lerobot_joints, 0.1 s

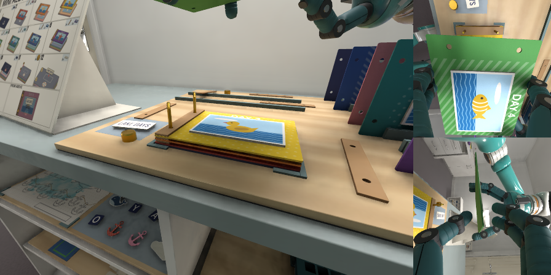R joints 106 67 -81 90 5 76 78, 444 -41 981, -54 84 0, 0 0 100, 28, tips 0 -23 145, 12 22 146, -12 22 147. L joints 150 67 -94 120 -62 74 69, 415 70 961, 5 -14 -99, 98 -18 7, 123, tips 0 72 146, 12 -69 147, -12 -68 146. Torso joints 344. Base. Head 13 25. Camera 180 21 897, 88 21 -42, 23 -97 0
{"right_j1.pos": 105.8, "right_j2.pos": 66.8, "right_j3.pos": -81.1, "right_j4.pos": 90.3, "right_j5.pos": 4.6, "right_j6.pos": 75.8, "right_j7.pos": 77.7, "right_grip.pos": 22, "right_thumb_x.pos": 0.0, "right_thumb_y.pos": -23.0, "right_thumb_z.pos": 145.3, "right_index_x.pos": 11.5, "right_index_y.pos": 22.0, "right_index_z.pos": 146.1, "right_middle_x.pos": -11.5, "right_middle_y.pos": 21.9, "right_middle_z.pos": 146.5, "left_j1.pos": 149.6, "left_j2.pos": 66.8, "left_j3.pos": -93.8, "left_j4.pos": 119.6, "left_j5.pos": -61.5, "left_j6.pos": 74.2, "left_j7.pos": 68.9, "left_grip.pos": 98, "left_thumb_x.pos": 0.0, "left_thumb_y.pos": 71.8, "left_thumb_z.pos": 146.3, "left_index_x.pos": 11.5, "left_index_y.pos": -68.9, "left_index_z.pos": 146.9, "left_middle_x.pos": -11.5, "left_middle_y.pos": -68.3, "left_middle_z.pos": 146.3, "t1.pos": 343.9, "forward.pos": 0.0, "left.pos": 0.0, "turn_left.pos": 0.0, "pan.pos": 13.3, "tilt.pos": 24.9}

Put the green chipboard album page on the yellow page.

{"right_j1.pos": 105.8, "right_j2.pos": 67.0, "right_j3.pos": -81.0, "right_j4.pos": 89.0, "right_j5.pos": 4.6, "right_j6.pos": 77.3, "right_j7.pos": 77.9, "right_grip.pos": 23, "right_thumb_x.pos": 0.0, "right_thumb_y.pos": -23.6, "right_thumb_z.pos": 145.3, "right_index_x.pos": 11.5, "right_index_y.pos": 22.3, "right_index_z.pos": 145.9, "right_middle_x.pos": -11.5, "right_middle_y.pos": 21.6, "right_middle_z.pos": 146.6, "left_j1.pos": 149.6, "left_j2.pos": 66.8, "left_j3.pos": -93.7, "left_j4.pos": 119.6, "left_j5.pos": -61.5, "left_j6.pos": 74.2, "left_j7.pos": 68.9, "left_grip.pos": 86, "left_thumb_x.pos": 0.0, "left_thumb_y.pos": 61.2, "left_thumb_z.pos": 149.4, "left_index_x.pos": 11.5, "left_index_y.pos": -60.5, "left_index_z.pos": 149.2, "left_middle_x.pos": -11.5, "left_middle_y.pos": -59.7, "left_middle_z.pos": 148.9, "t1.pos": 343.9, "forward.pos": 0.0, "left.pos": 0.0, "turn_left.pos": 0.0, "pan.pos": 13.3, "tilt.pos": 24.9}
